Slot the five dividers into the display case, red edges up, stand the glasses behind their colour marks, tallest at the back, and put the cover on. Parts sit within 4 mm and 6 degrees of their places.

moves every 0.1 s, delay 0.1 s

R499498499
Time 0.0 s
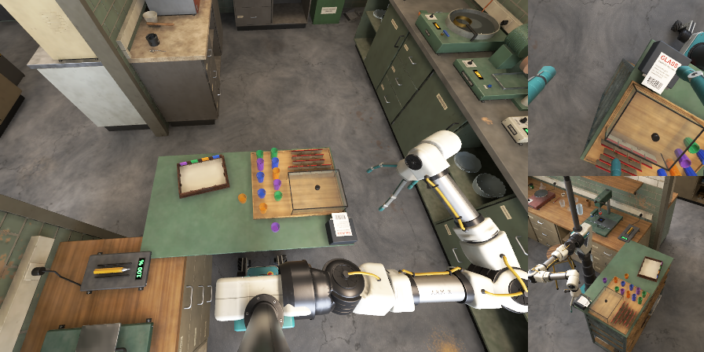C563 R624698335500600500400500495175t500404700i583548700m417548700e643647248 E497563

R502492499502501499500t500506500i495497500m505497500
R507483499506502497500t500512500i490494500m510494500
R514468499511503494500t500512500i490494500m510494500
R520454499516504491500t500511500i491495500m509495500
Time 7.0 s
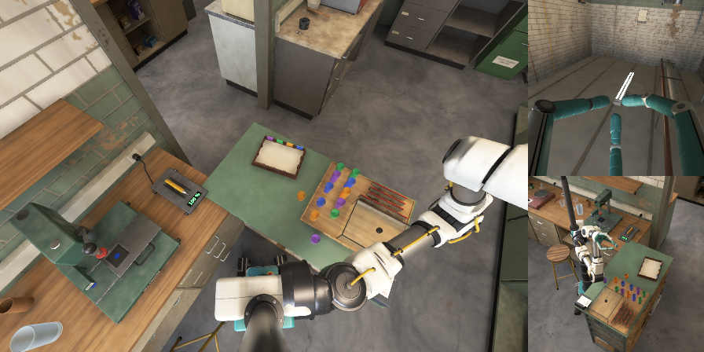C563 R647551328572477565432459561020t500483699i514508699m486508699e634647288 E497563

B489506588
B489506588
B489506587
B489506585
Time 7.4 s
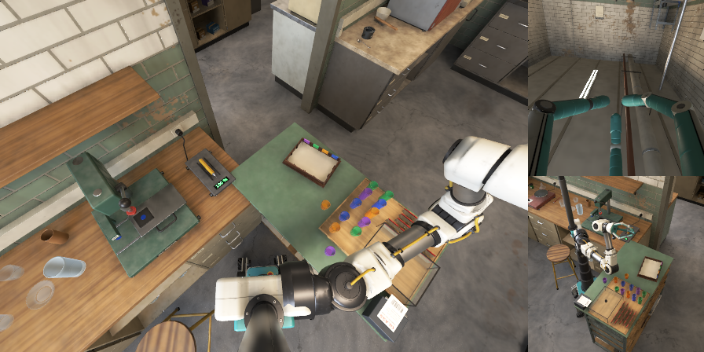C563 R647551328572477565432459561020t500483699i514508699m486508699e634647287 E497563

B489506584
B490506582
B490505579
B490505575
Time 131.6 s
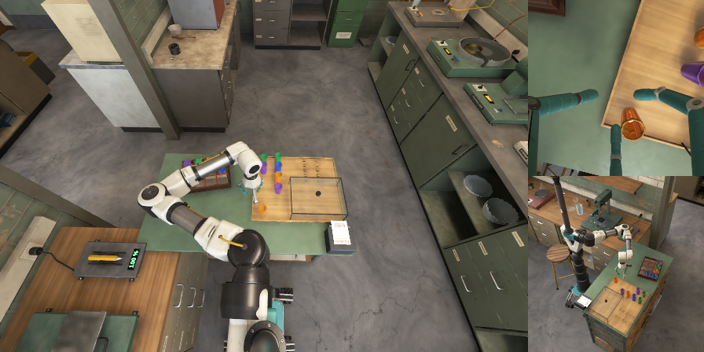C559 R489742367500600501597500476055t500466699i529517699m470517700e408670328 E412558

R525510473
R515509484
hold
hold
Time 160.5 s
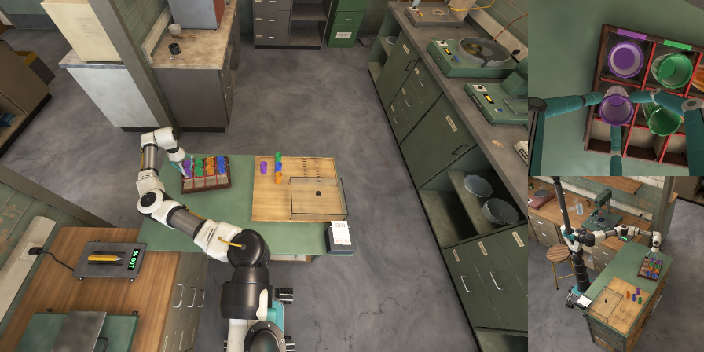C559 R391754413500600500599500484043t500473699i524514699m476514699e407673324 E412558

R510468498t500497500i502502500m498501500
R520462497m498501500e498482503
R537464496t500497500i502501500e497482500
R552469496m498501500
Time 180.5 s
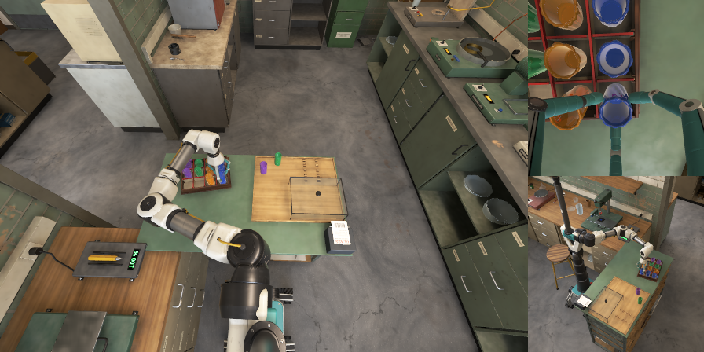C559 R441751405500600500592500460040t500474699i522513699m476513699e406676321 E412558

R507470501t500497500i503502500m497502500
R517465505t500497500i504502500
R532468511m498501500
R547476518t500498500
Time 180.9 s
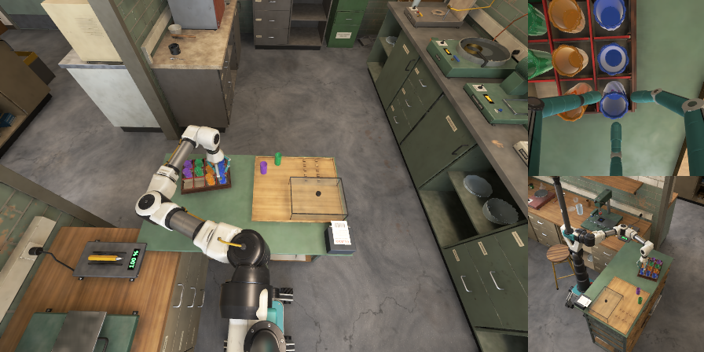C559 R443744405500600501592500460048t500470699i525516700m474516699e406673322 E412558

R558485522
R564492525
R566496525
R567498525
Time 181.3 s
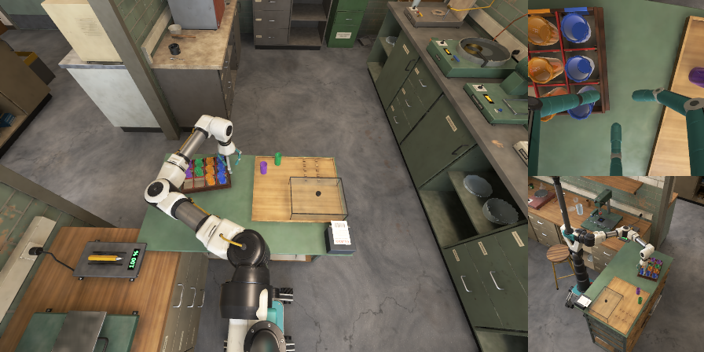C559 R459738412500600500592500460051t500468699i527516700m473516699e413671334 E412558

R567498525
R567498525
R567498525
R567498525
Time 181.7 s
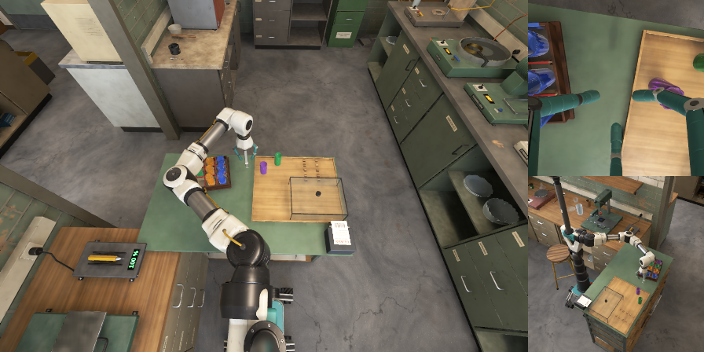C559 R480738420500600500592500460051t500468699i527516700m473516699e425671349 E412558

R567498525e554493540
R566498525e558494538
R564499524e558492534
R561500523e559495530
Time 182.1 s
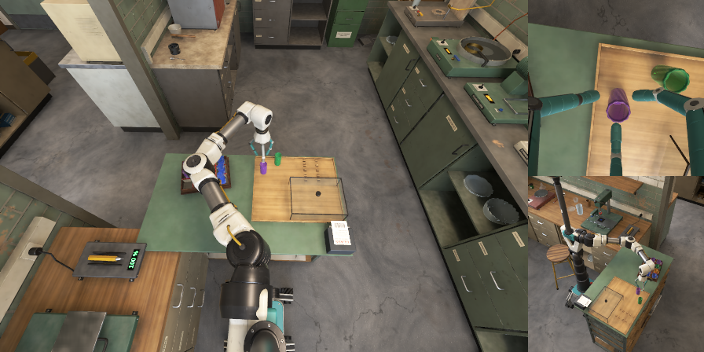C559 R501738429500600500592500460051t500468699i527516700m473516699e441669361 E412558

R552504519
R540508514
R525510508
R513506503
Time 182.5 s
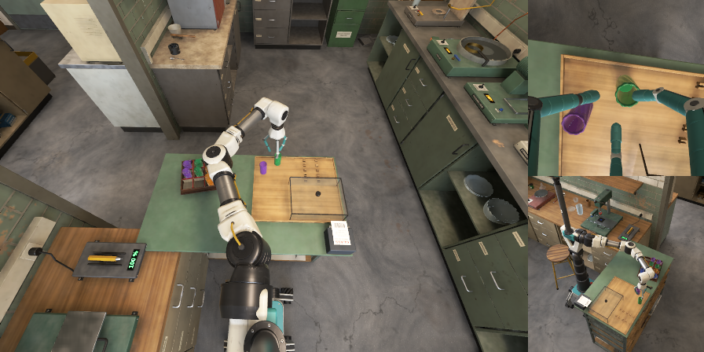C559 R518739436500600500592500460051t500468699i527516700m473516699e457668369 E412558

hold
hold
R501499498
hold
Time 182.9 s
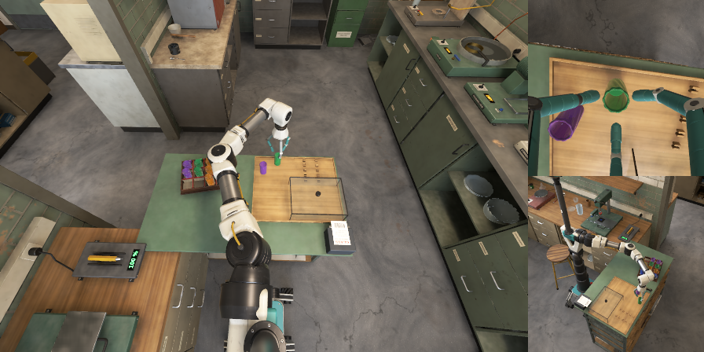C559 R522741437500600500592500460051t500468699i527516700m473516699e460668370 E412558

R501500499
R500505498499500500500
R500512498
R500518498
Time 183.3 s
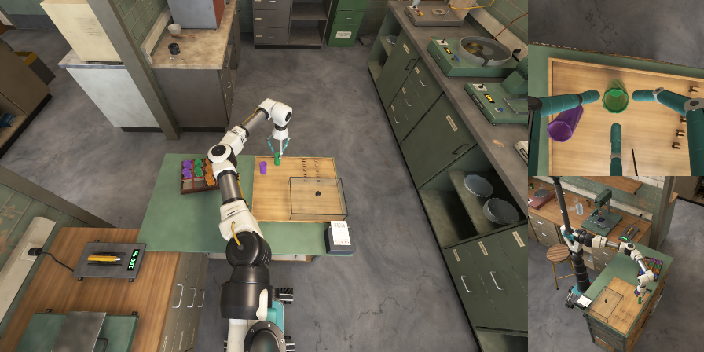C559 R522742437500600500592500460051t500468699i527516700m473516699e460668370 E412558

R501520498
R500519498
R500516498t500502500i498498500m502499500
R500511498t500504500i496497500m504497500
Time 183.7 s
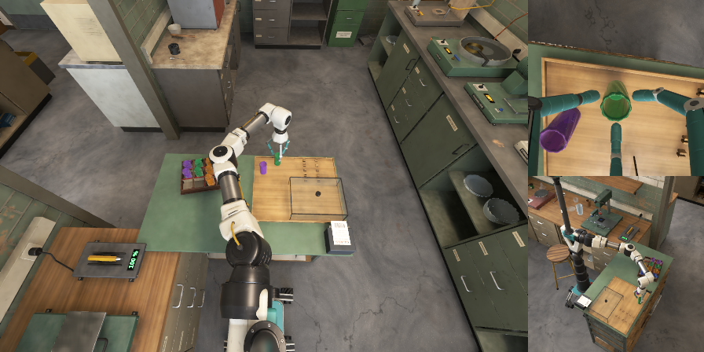C559 R522749437500600499592500460051t500468699i527516700m473516699e461670370 E412558

R500507498i496497500
Rt500504500i496497500m504497500
Rt500504500i496498500m504498500
Ri499500500m504498500
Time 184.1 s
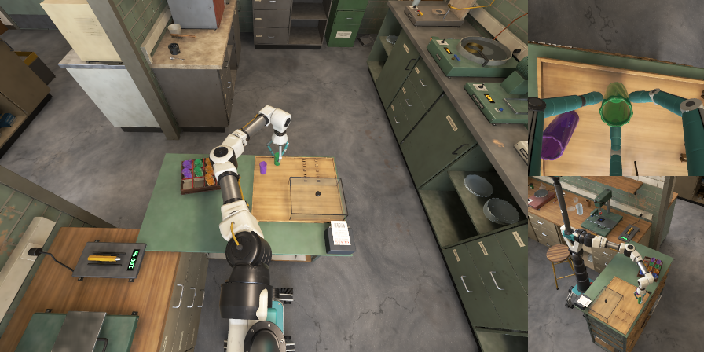C559 R522751437500600499592500460040t500473699i523513700m477513699e461671370 E412558

Rt500499501m500501500
Rt500505499i491495498m508496498
Rt500511497i484491495m515491495
Rt500514496i481489494m518489494
hold
Ri482489494m518490494
Rt500514496
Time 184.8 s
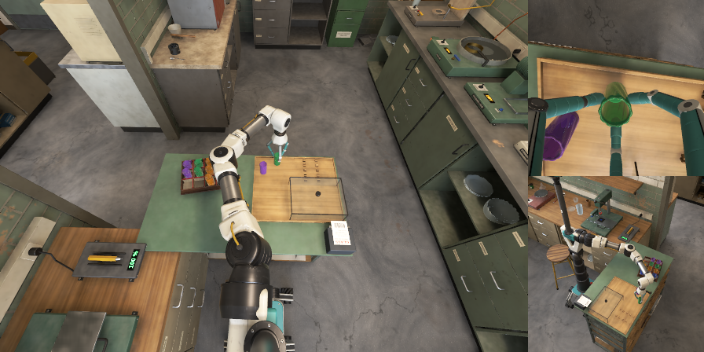C559 R521751437500600500592500460035t500475699i521512699m480512699e461671370 E412558

Ri482488493m518489493
R500498497i481488493m519489493
Rt500514496m519488493
Rt500515496i480488493
hold
R500493498
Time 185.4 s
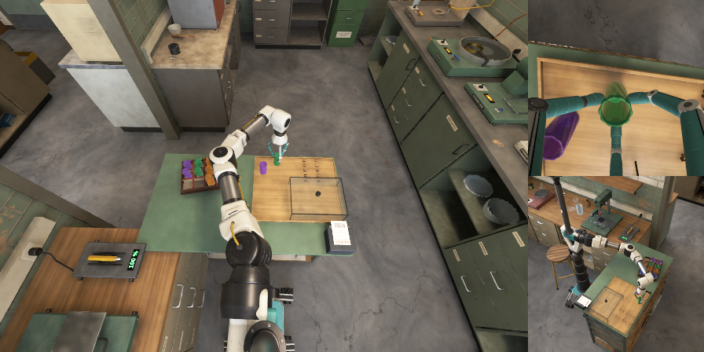C559 R521751437500600500592500460035t500476699i521512699m480512699e461671370 E412558

R500482498
R501466498
R501450498
R495441496
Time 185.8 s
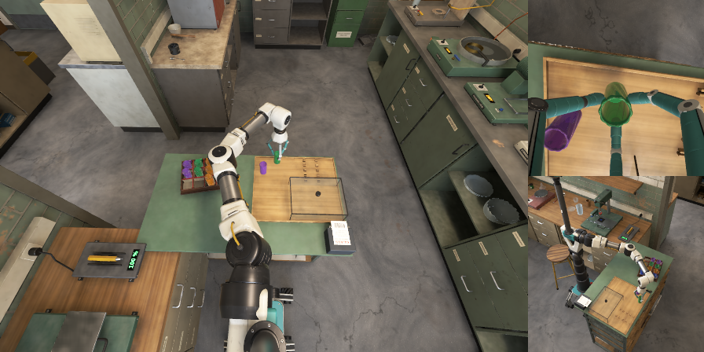C559 R521745437500600500592500460035t500476699i521512699m480512699e460670369 E412558

R484440492
R467451487
R450467481500499500500
R438481477
